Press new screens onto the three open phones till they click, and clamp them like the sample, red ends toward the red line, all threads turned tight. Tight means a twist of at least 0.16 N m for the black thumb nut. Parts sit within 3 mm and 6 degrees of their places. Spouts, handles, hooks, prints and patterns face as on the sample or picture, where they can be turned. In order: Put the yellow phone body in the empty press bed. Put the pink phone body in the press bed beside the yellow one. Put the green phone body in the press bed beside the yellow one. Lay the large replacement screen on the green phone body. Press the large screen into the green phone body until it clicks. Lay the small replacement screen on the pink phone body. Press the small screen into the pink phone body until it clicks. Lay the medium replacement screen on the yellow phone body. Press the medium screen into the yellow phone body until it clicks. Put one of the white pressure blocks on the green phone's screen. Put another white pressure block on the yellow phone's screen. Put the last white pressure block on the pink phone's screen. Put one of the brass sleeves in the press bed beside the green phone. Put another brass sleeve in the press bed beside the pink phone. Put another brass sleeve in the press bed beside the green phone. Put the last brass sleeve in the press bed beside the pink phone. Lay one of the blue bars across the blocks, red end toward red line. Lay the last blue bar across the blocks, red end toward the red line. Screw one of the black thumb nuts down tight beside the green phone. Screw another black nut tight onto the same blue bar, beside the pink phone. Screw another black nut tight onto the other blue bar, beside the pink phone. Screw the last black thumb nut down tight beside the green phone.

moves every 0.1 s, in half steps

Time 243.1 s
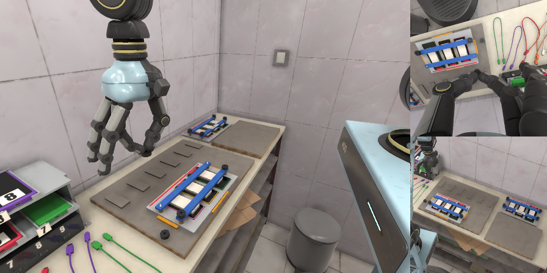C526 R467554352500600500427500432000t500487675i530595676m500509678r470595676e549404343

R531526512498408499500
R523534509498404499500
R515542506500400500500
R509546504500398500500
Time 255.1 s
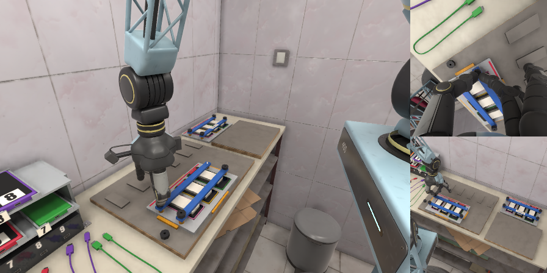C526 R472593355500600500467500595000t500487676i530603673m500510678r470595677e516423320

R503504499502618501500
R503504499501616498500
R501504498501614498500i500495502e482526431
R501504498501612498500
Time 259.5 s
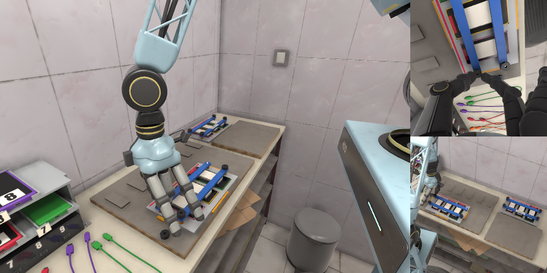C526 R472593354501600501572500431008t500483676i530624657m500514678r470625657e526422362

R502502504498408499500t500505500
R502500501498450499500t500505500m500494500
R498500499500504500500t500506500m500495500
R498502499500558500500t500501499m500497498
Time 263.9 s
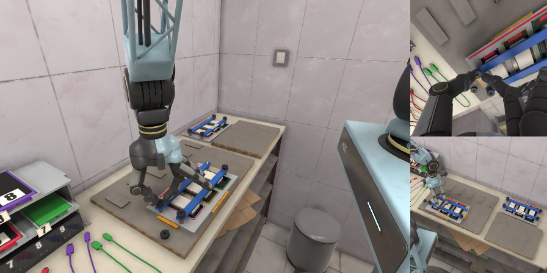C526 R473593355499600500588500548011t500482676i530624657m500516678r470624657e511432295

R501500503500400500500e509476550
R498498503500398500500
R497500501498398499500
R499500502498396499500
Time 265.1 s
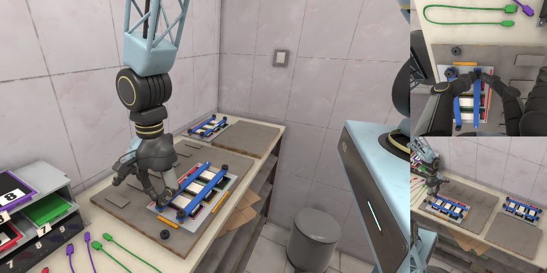C526 R472593355500600500414500552005t500484676i530624657m500512678r470624657e517422326

R501502503500526500500t500505500m500501500
R501502503500572500500t500505500
R502502501500600500500t500503500m500499500
R502504501502608501500t500503499i500498501m500493498r500498501
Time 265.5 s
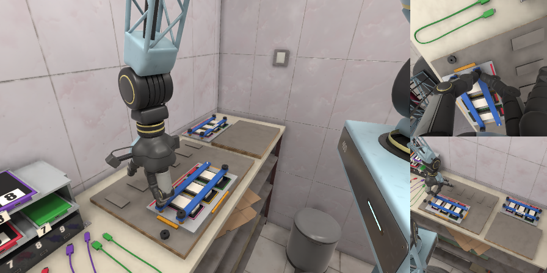C526 R472593355500600499450501586001t500488676i530624657m500512678r470624657e516423321

R502504501502608501500t500505497i500495504m500487495r500495505
R502504501500608500500t500508496i500493506m500485494r500493506
R502504501501608498500i500492506r500492506
R503504499501608498500i500492506r500492506e485524434
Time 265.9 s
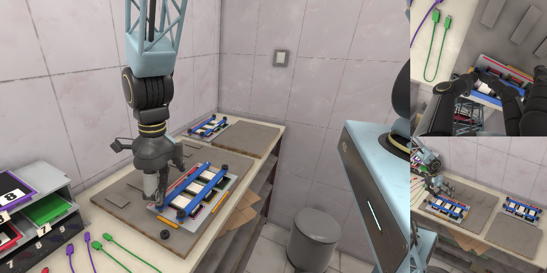C526 R473593355500600499522501598000t500487676i530616664m500510678r470616664e514425311

R503504499503608499500i500492506r500492506
R503504499503606499500i500492505r500492505
R503504499503604499500i500492505r500492505
R501504498500602500500i500492505r500492505
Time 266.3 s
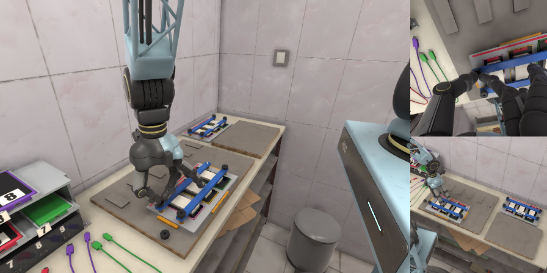C526 R473593355500600500582500557000t500487676i530607670m500510678r470607670e512430299

R501504498500602500500t500508496i500497502m500488494r500497502e488534440
R501504498501600498500t500502498i500507496m500495497r500507496
R501504498503584499500t500497500i500516489m500503500r500516489
R500502500502548501500t500495500i500516489m500506500r500516489
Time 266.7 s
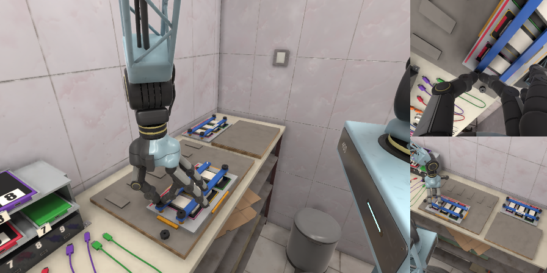C526 R473593354500600500600500504000t500487675i530612667m500510677r470612667e510436289

R500502500500518500500t500494501i500513490m500506501r500512491
Rt500494501i500507494r500507494
hold
R500502500500486500500t500495502
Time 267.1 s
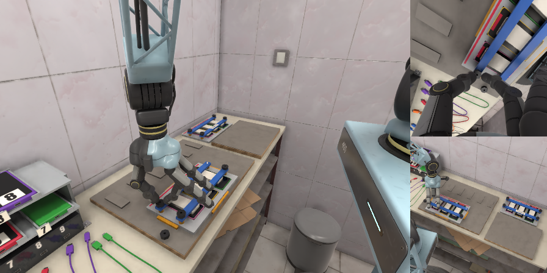C526 R473593354500600500600500497010t500483675i530623659m500516678r470624658e510437288

R499500502500452500500t500496502i500502498
R499500502500420500500
R499500502500406500500t500497501e507474546
R501500503500402500500
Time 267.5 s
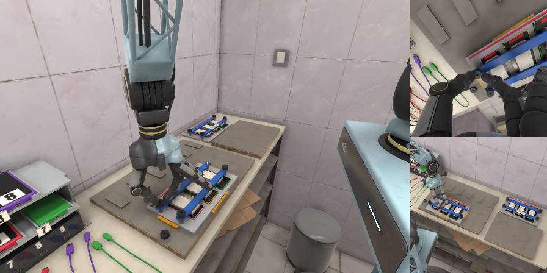C526 R473593355500600501587500550013t500480677i530623659m500516678r470624657e511432295

R501500503500400500500
R498500503498398499500i500503497
R496498502498396499500t500501500e510480553
R497498501498394499500
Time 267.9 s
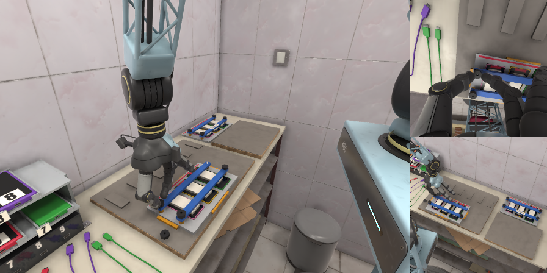C526 R473593355500600500539500592014t500479677i530623659m500516678r470624657e513428306

R499498502499392502500
R497500501499390502500t500502499
R497500501500388500500
R497498498500386500500t500502499
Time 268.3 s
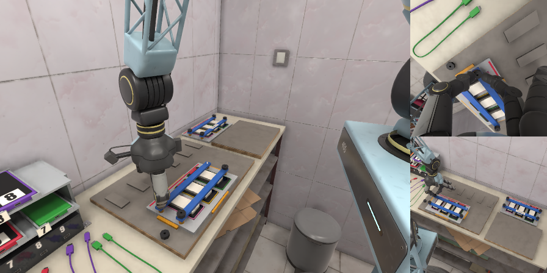C526 R472593355500600500453500588012t500481676i530622659m500516678r470624657e515424318

R498498499498386499500e511488551
R497498501497386501500
R497500498497386501500
R499500497500386500500
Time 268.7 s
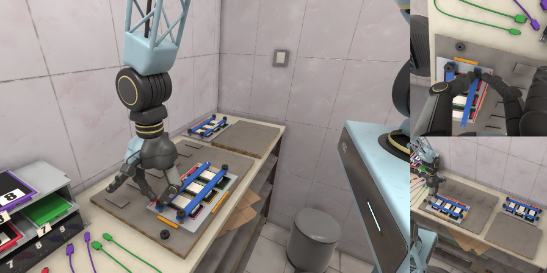C526 R471593355500600500403500525011t500482676i530622659m500516678r470624657e518421329

R499500497500388500500
R501500496498388499500
R501500498498388499500
R502500497497386501500e511498544
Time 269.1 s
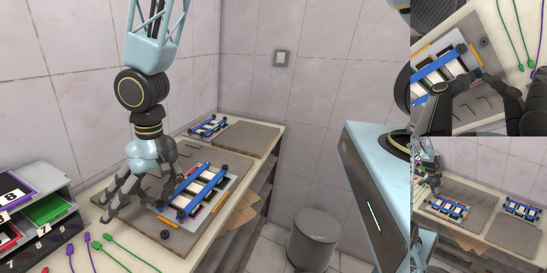C526 R471593354501600500415501447011t500482676i530622659m500516678r470624657e520420339

R502500497497386501500
R504500498500386500500
R503502499500388500500t500502500i500502498m500497500
R504500498499388502500t500505500m500495500
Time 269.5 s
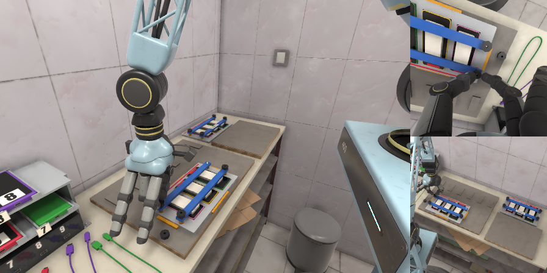C526 R472593353501600501481501402010t500482676i530622659m500515678r470624657e522420348

R503500499497404501500m500494500
R502500501498448499500t500505500m500494500
R500502500500502500500t500505500m500494500
R498502499500556500500t500505500
